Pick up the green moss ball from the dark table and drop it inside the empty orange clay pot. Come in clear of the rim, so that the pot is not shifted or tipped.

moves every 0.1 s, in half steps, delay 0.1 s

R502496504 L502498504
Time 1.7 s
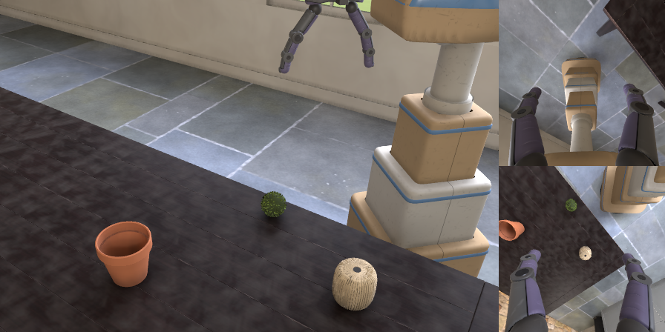C533 R533571436500600500598500520127t500426646i500574647e520484489 L648577453500600500402500481126t500575646i500426647e692495485

R502502504 L502504504
R502518504e505518496 L503518503e497522497
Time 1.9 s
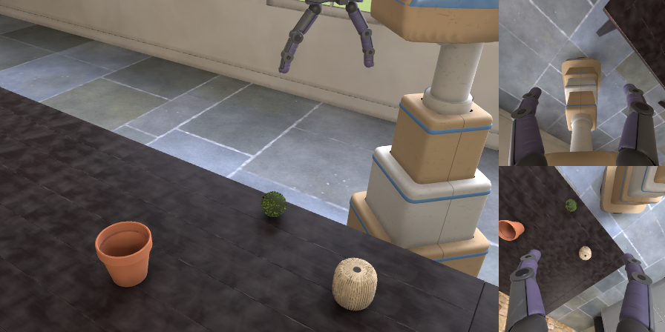C533 R533571437500600500598500520127t500426646i500574647e520484489 L647577453500600500402500481126t500575646i500426647e692495485

R502534504e506532495 L503534503e497538499
R502540504e505540496 L502540504e497546499
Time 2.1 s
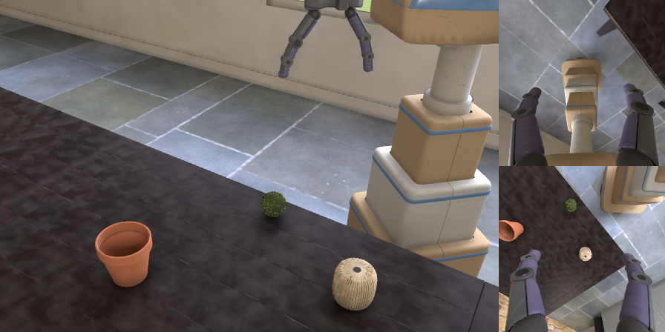C533 R533574437500600500598500520127t500426646i500574647e520486489 L648580453500600500402500481126t500575646i500426647e692496485

R503534503e505538496 L502534504e496542500
R503520503e505528497 L502522504e496530502
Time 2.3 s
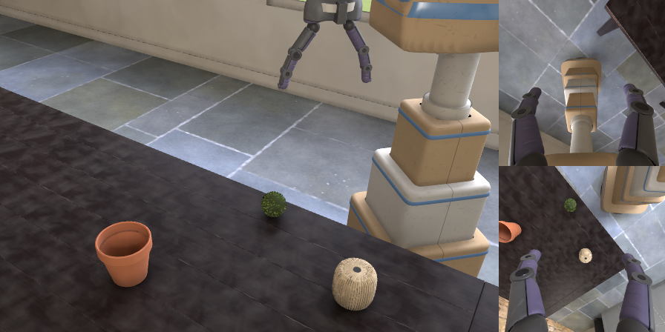C533 R533579437500600500598500520127t500426646i500574647e521490489 L648585453500600500402500481126t500575646i500426647e692501485

R502506504e505512497
hold
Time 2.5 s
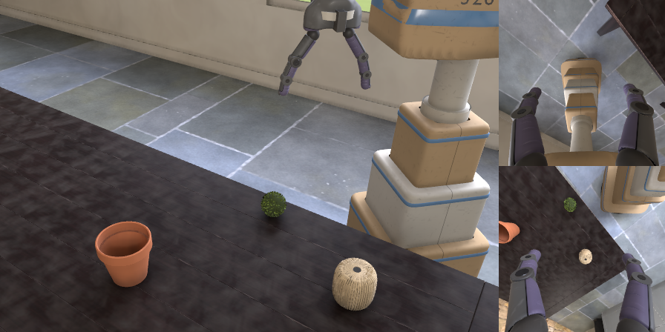C533 R533581437500600500598500520127t500426646i500574647e521493489 L648587453500600500402500481126t500575646i500426647e692505485

hold
hold
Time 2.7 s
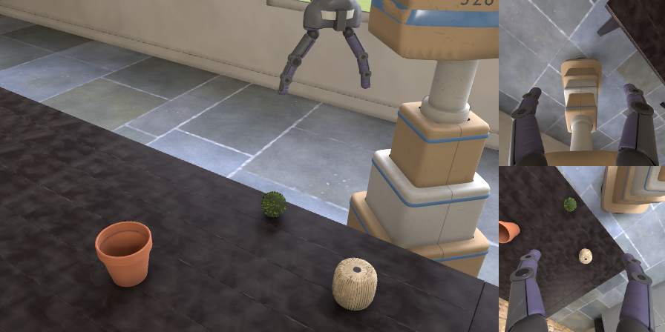C533 R533581437500600500598500520127t500426646i500574647e521493489 L648587453500600500402500481126t500575646i500426647e692505485

hold
R494516511498502501500t500509500i500491500
R486538522496504500500t500512500i500488500
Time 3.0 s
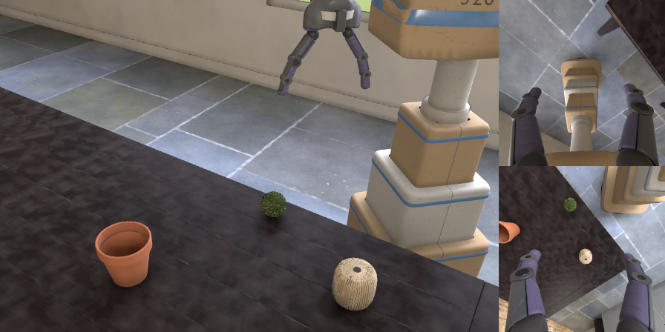C533 R533581436500600500598500520127t500426646i500574647e521493489 L648587453500600500402500481126t500575646i500426647e692505485

R477560532495504498500t500511500i500489500
R473576537493506499500t500508499i500490499
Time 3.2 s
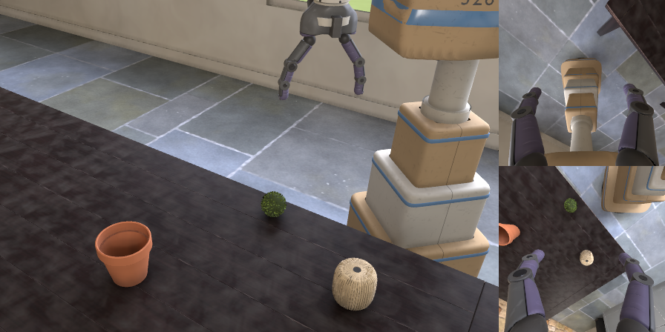C533 R531585438500600499598500518115t500434647i500565647e518496491 L648587453500600500402500481126t500575646i500426647e692505485

R472584539494508501500t500506500i500496500
R474584538494508501500t500505500i500496500
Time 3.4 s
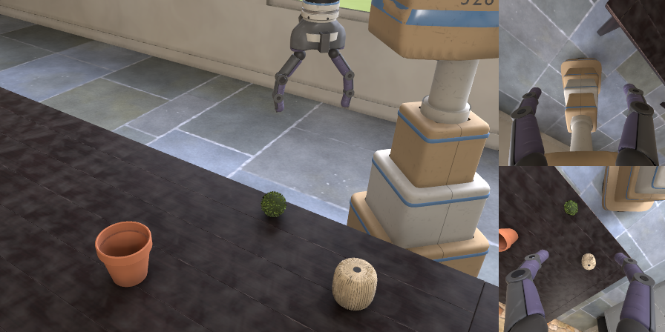C533 R528594442501600496599500516104t500440646i500559647e512502493 L647587453500600500402500481126t500575646i500426647e692505485

R475582536494506501500t500498501i500494501
R475586536492506502500t500509502i500477500
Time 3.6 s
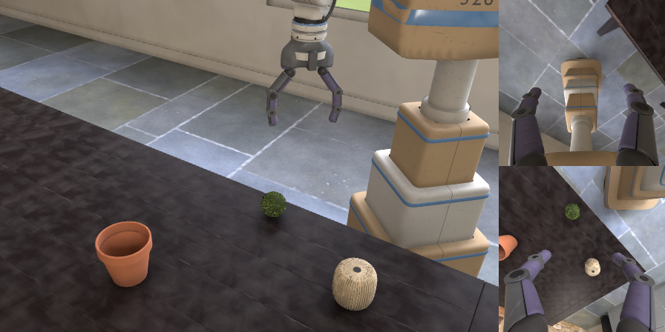C533 R525603446501600494599500513098t500443646i500557647e507508496 L647587453500600500402500481126t500575646i500426647e692505485

R476584533492508502500t500501500i500496500
R477586532493508499500t500515499i500483499
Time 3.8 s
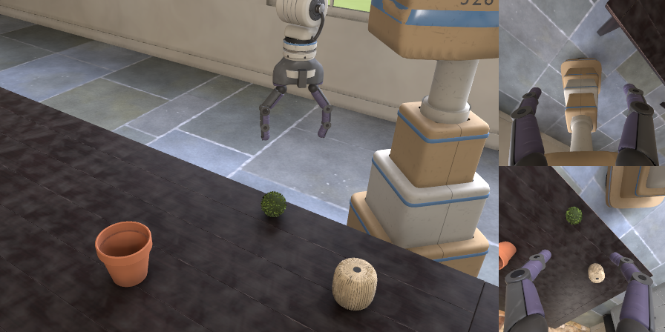C533 R522613449500600491599500511089t500444647i500549648e503516498 L648587453500600500402500481126t500575646i500426647e692505485

R477590532493506499500t500497498i500511499
R478588530492506502500
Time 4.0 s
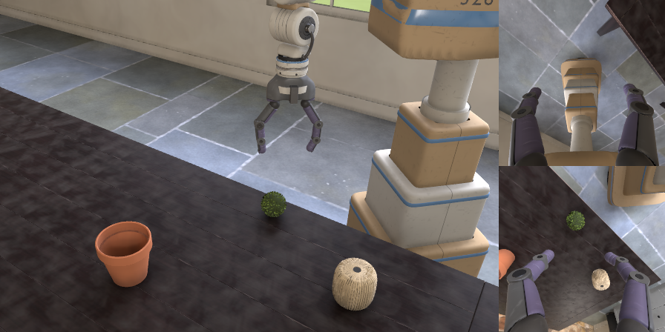C533 R520623452501599489600500508078t500449647i500544647e500522500 L648587453500600500402500481126t500575646i500426647e692505485

R482582524494508501500
R486572517494506501500
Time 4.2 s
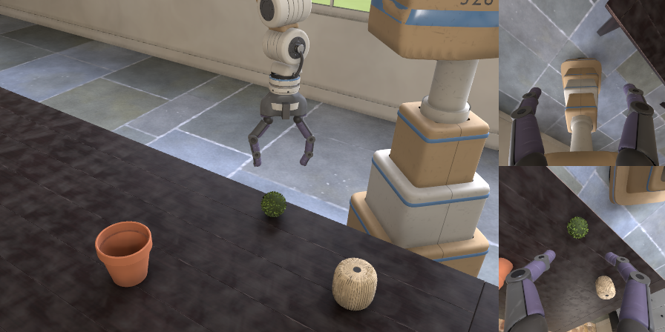C533 R517633455501599486600500506086t500447646i500549647e499526501 L648587453500600500402500481126t500575646i500426647e692505485

R491556513494504501500
R496540511
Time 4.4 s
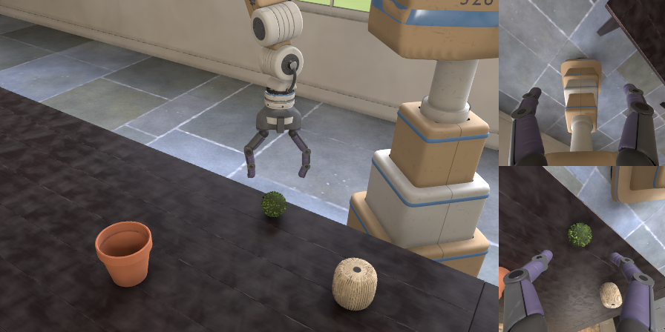C533 R516639456501599485600500504092t500445646i500553647e498531501 L648587453500600500402500481126t500575646i500426647e692505485

R499518507498502501500i500501500
hold
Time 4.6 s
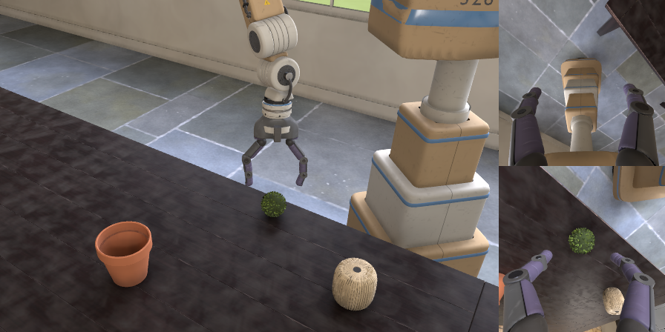C533 R515646458500599483600500502093t500444646i500554647e497535501 L647587453500600500402500481126t500575646i500426647e692505485

R501496502
hold
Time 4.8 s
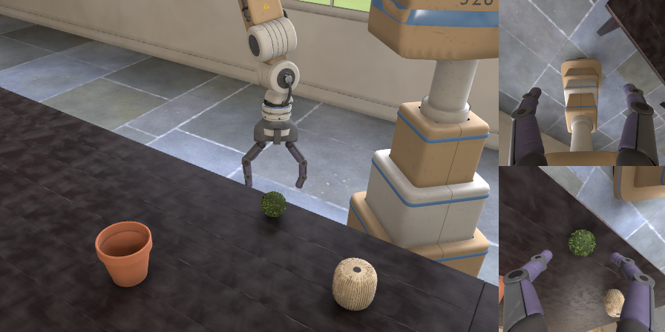C533 R515647458500599483600500502094t500444646i500555647e497535501 L648587453500600500402500481126t500575646i500426647e692505485

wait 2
R503494503
R503492503
hold
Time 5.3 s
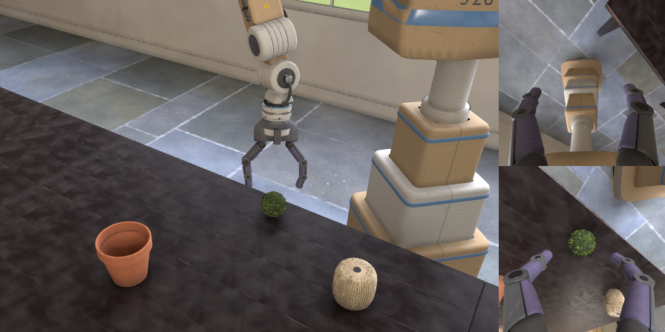C533 R515647458500599483600500502094t500444646i500555647e497535501 L647587453500600500402500481126t500575646i500426647e692505485

hold
hold
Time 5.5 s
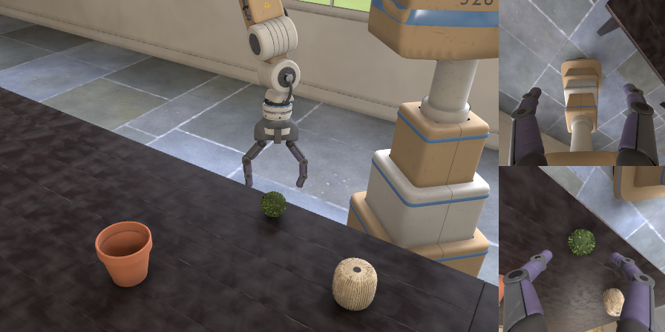C533 R515647458500599483600500502094t500444646i500555647e497535501 L648587453500600500402500481126t500575646i500426647e692505485

R501520502t500511500i500489500
R502542499t500513500i500488500
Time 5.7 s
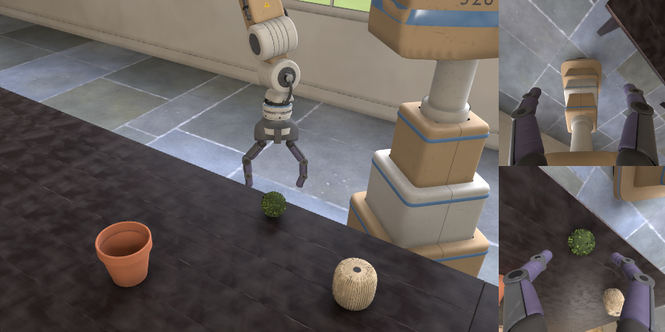C533 R515647458500599483600500502094t500444646i500555647e497535501 L648587453500600500402500481126t500575646i500426647e692505485

R501548497i500488500
R501542497t500505500i500488500
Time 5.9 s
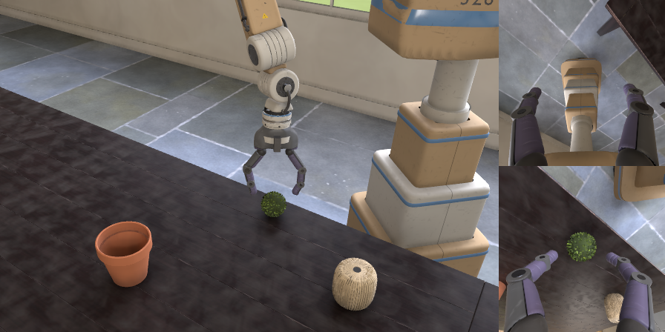C533 R515653457500599483600500502074t500455646i500545647e497540501 L648587453500600500402500481126t500575646i500426647e692505485

R503530501t500503500i500488500
R503516503t500504500i500488500
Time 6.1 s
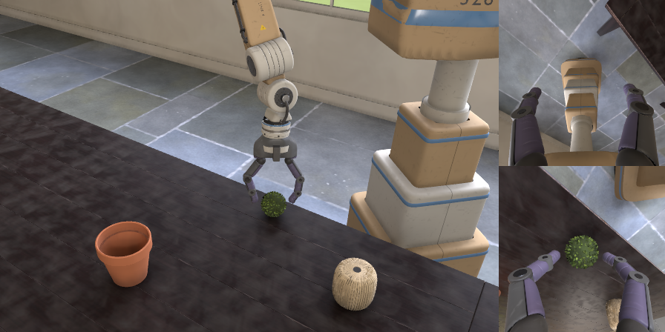C533 R515658457500599483600500502065t500458646i500538647e497546502 L647587453500600500402500481126t500575646i500426647e692505485

R501504502t500511500i500495500
Rt500512500i500495500
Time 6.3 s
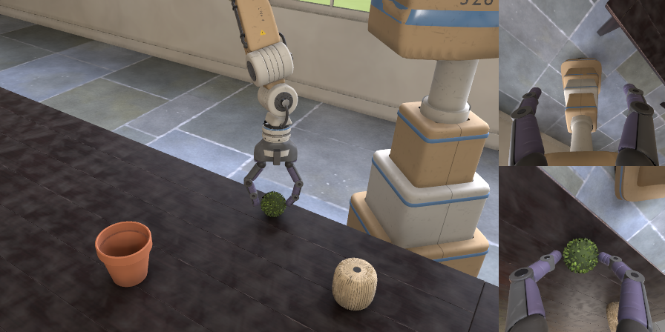C533 R515659457500599483600500502058t500459646i500533647e498548502 L648587453500600500402500481126t500575646i500426647e692505485

R501498502t500501500i500496499
Rt500500499i500488497
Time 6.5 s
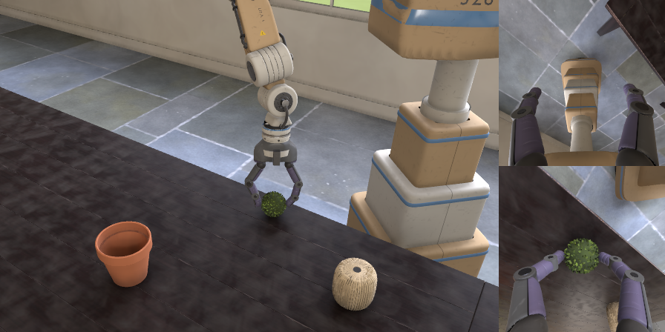C533 R515659456500599483600500502052t500465646i500533647e498549502 L648587453500600500402500481126t500575646i500426647e692505485

R501494502
R498482501496502502500t500505499i500490498
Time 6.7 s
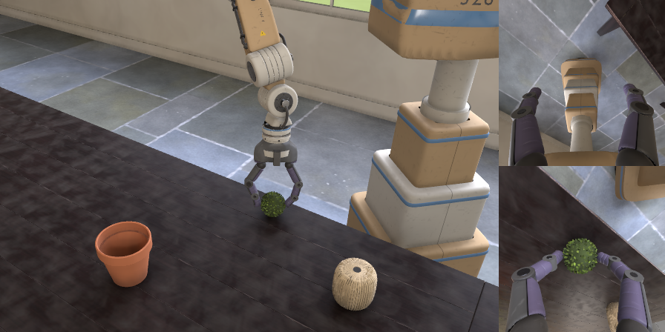C533 R515659456500599483600500502052t500463646i500531646e498549502 L648587453500600500402500481126t500575646i500426647e692505485

R492466497492506502500t500508499i500494499
R480450489490512502500
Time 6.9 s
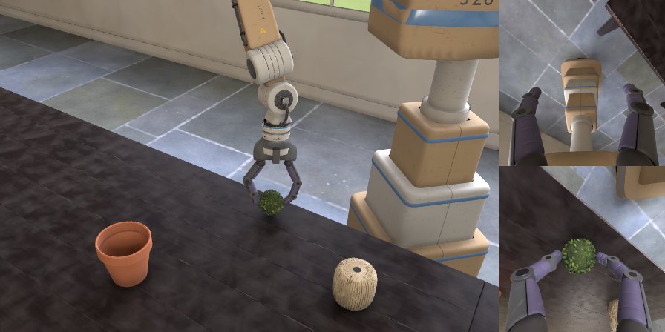C533 R514657456499598481600501500050t500462646i500528646e497547502 L647587453500600500402500481126t500575646i500426647e692505485

R464440479486514504500
R447438467483516506500
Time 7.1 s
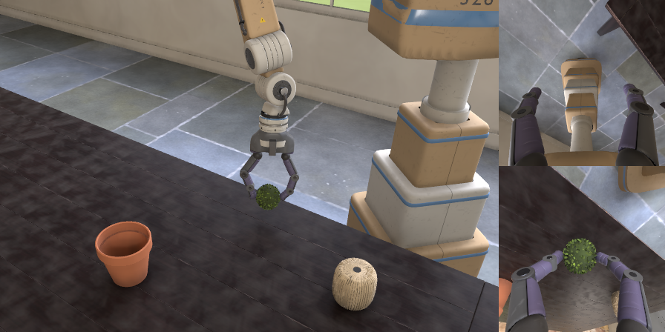C533 R511652454497597477600502495049t500463646i500529646e497541502 L648587453500600500402500481126t500575646i500426647e692505485

R435438459481520507500
R429444456481520507500i500492499
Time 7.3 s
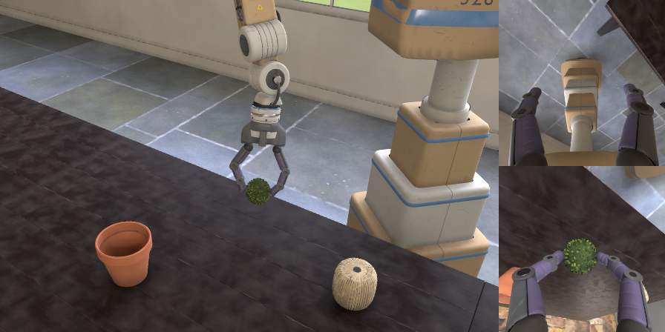C533 R505645450493596471599504489049t500464646i500529646e498534501 L648587453500600500402500481126t500575646i500426647e692505485

R426448453479520507500
R423456452479520507500
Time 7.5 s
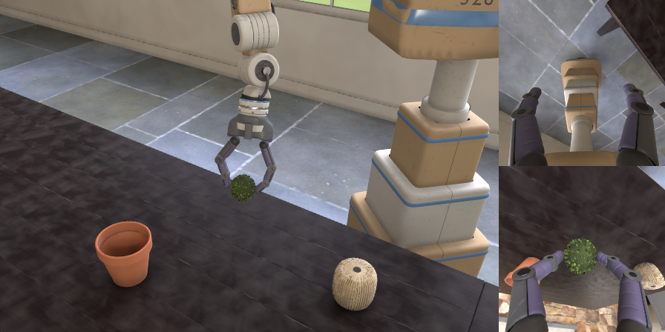C533 R496640445488593465598505481048t500464645i500528646e498529501 L648587453500600500402500481126t500575646i500426647e692505485

R422460450479520507500
R422466450479520507500
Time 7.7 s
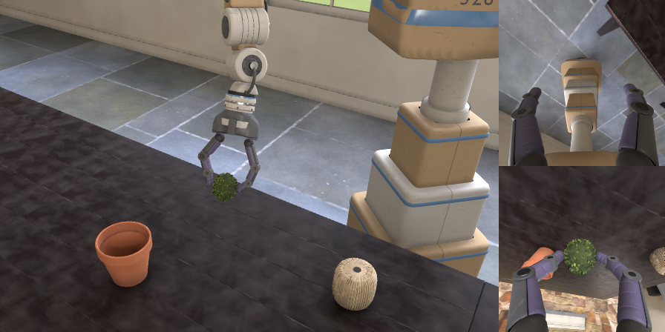C533 R488635439483590459596506473047t500464645i500528646e498527502 L648587453500600500402500481126t500575646i500426647e692505485

R419470449479522507500
R419478449481520507500
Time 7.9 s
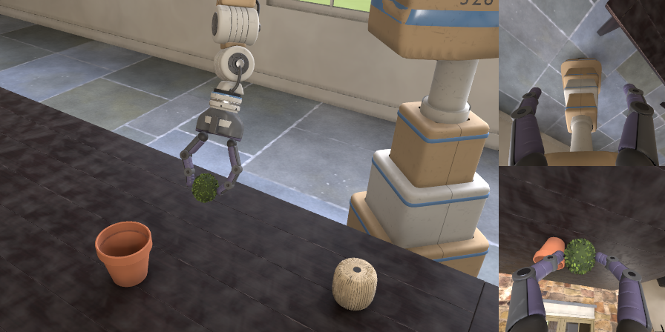C533 R479632433478586454594506465047t500464645i500527646e498528502 L648587453500600500402500481126t500575646i500426647e692505485

R418482445480520509500
R419492447480520509500
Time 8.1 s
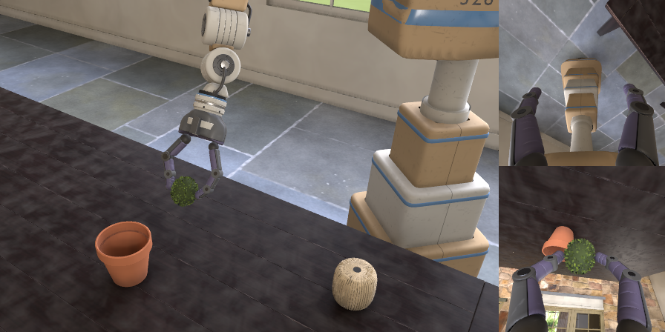C533 R469630427472582450591505458046t500465645i500527646e498531502 L648587453500600500402500481126t500575646i500426647e692505485

R419500449479520507500t500506500i500492499
R426514453481520507500
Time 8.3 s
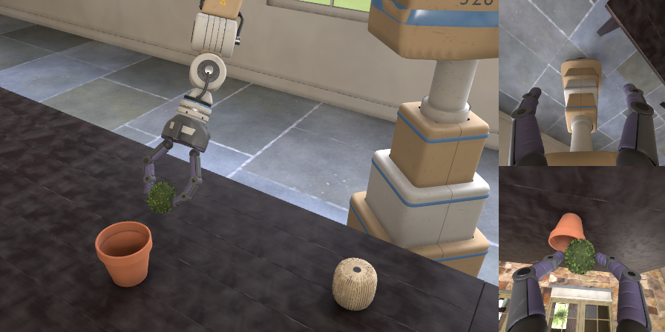C533 R462629422468579448588505453046t500465645i500527646e497538502 L648587453500600500402500481126t500575646i500426647e692505485

R436528461484518508500
R454538473485516507500
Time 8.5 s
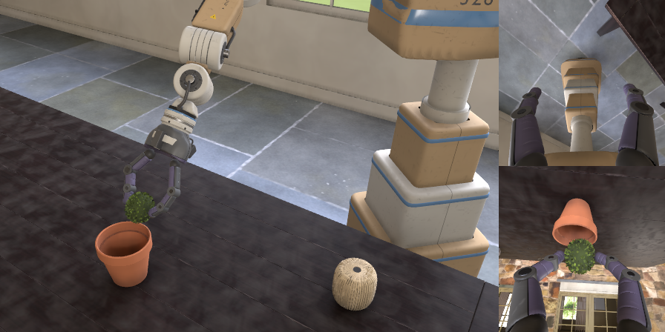C533 R451632415461573444583502444045t500466646i500527647e498549500 L647587453500600500402500481126t500575646i500426647e692505485

R474542481487512506500
R489534490491508504500
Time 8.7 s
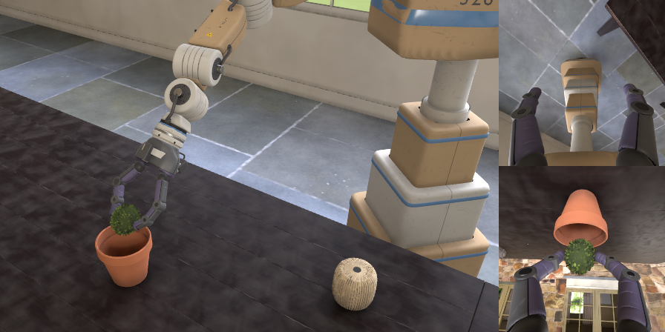C533 R446636412456570443580501440045t500466646i500526647e501559497 L647587453500600500402500481126t500575646i500426647e692505485

R497522497495506504500t500507499i500491498
R501510502 L503498505
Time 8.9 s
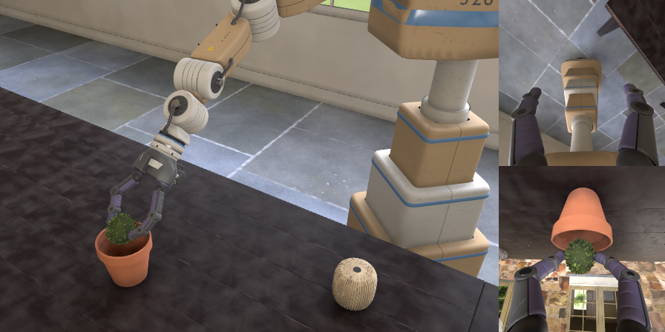C533 R445639411455568442579500438044t500466646i500526647e504565494 L648587453500600500402500481126t500575646i500426647e692505485

hold
R504496505498500501500
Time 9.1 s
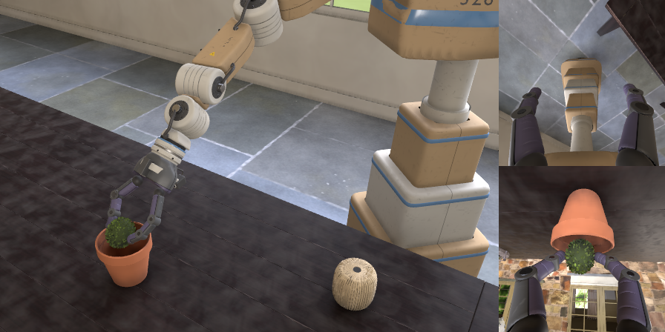C533 R444641411453567443578501437043t500467646i500526647e506567493 L648587453500600500402500481126t500575646i500426647e692505485

hold
hold
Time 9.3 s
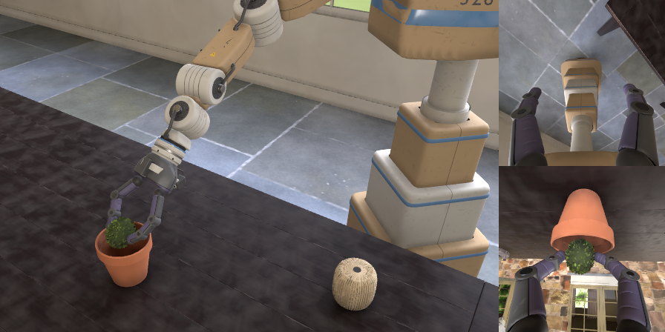C533 R444641411453567442578500437043t500467646i500526647e506567493 L648587453500600500402500481126t500575646i500426647e692505485

hold
R504494505t500505499i500493498
Rt500502499i500496499
R504490505t500499500i500501500
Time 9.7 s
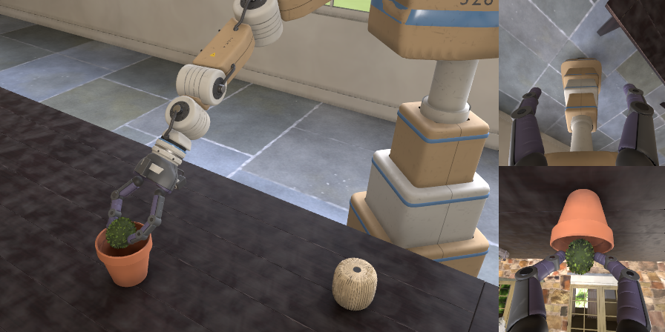C533 R444641411453567442578500437042t500467646i500525647e506568493 L648587453500600500402500481126t500575646i500426647e692505485

R505486506t500498500i500502500
R507480510t500496500i500504500
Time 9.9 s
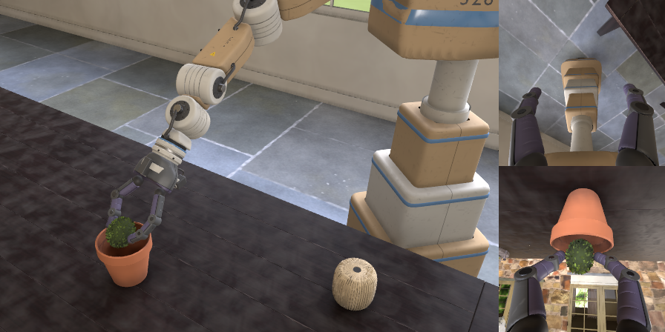C533 R445641411453567442578500437044t500466646i500526647e505567494 L648587453500600500402500481126t500575646i500426647e692505485

R509462516t500490500i500514500
R514440520t500480500i500524500
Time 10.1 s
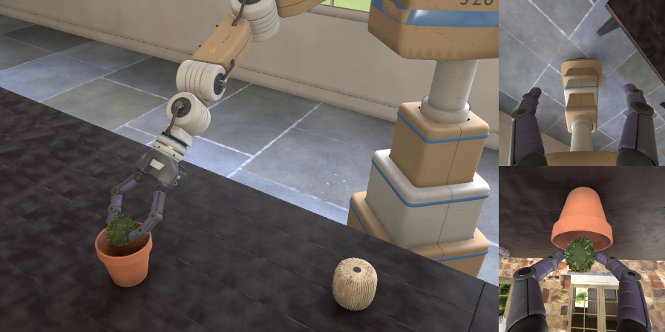C533 R445638411453567442578500437049t500463646i500529647e504566495 L648587453500600500402500481126t500575646i500426647e692505485

R517424523t500471500i500533500
R521414526t500473500i500531500
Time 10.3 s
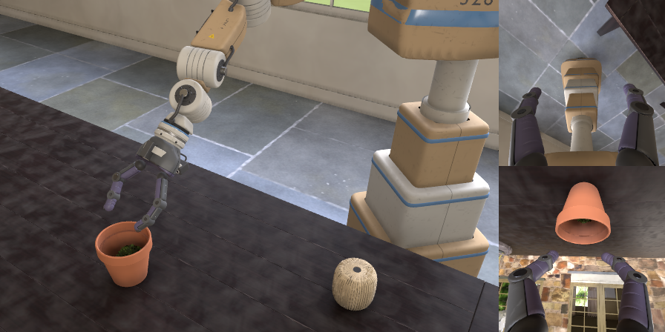C533 R446633413453566442578500437069t500455646i500539647e500559499 L647587453500600500402500481126t500575646i500426647e692505485

R522418525t500484500i500524499
R518436520t500493500
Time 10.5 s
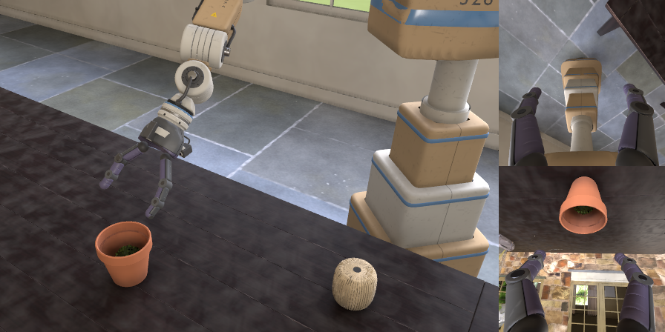C533 R449623416453566442578500437119t500431647i500566648e498547501 L648587454500600500402500481126t500575646i500426647e692505485

R509456516t500495499
R504478509
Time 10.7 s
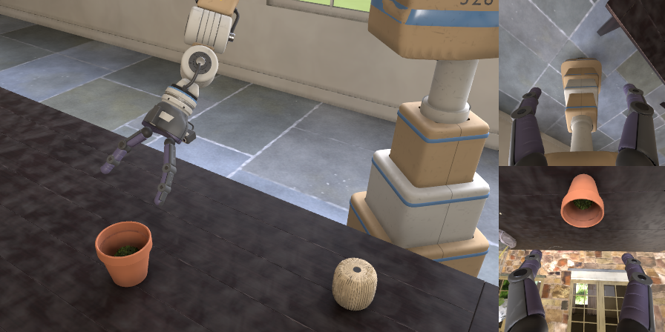C533 R450617417453566442578500437127t500427646i500574647e498537501 L648587453500600500402500481126t500575646i500426647e692505485

Rt500499500
hold
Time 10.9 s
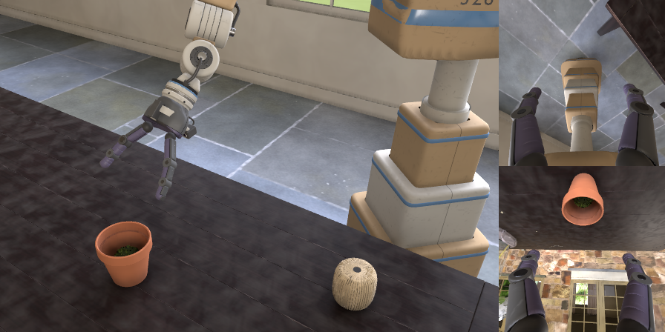C533 R450616417453567442578500437127t500424646i500574647e498533500 L648587453500600500402500481126t500575646i500426647e692505485

hold
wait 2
R503494507
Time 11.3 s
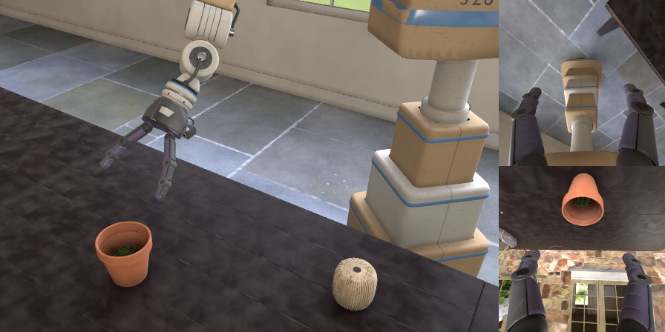C533 R450616417453567442578500437127t500425646i500574647e498533500 L648587453500600500402500481126t500575646i500426647e692505485

hold
hold
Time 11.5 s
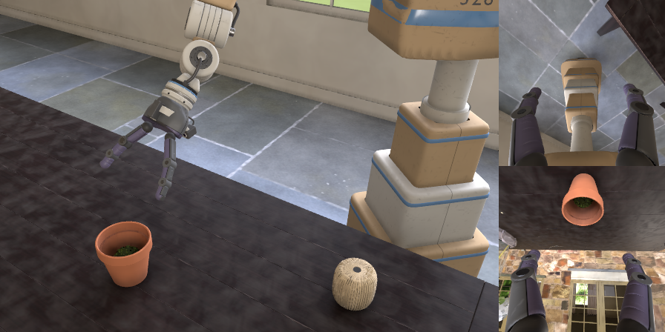C533 R450616418453567442578500437127t500425646i500574647e498533500 L648587453500600500402500481126t500575646i500426647e692505485

hold
hold
